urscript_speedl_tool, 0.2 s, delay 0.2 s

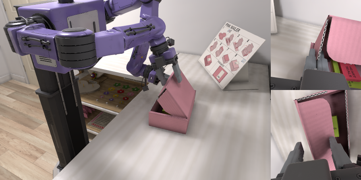R 134 366 706, 35 92 -16, -83 39 39, 58. L 178 436 818, 89 21 -40, -41 -1 -91, 6. Base. Camera 1336, -1 50 87, 100 3 0

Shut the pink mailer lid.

speedl(in_tool([-0.005, 0.001, 0.001, -0.02, 0.02, -0.02]), a=5) # right
rq_move(219) # right
speedl(in_tool([0.000, 0.000, 0.000, 0.00, 0.00, 0.00]), a=5) # left
rq_move(255) # left
set_base([0.000, 0.000, 0.00])
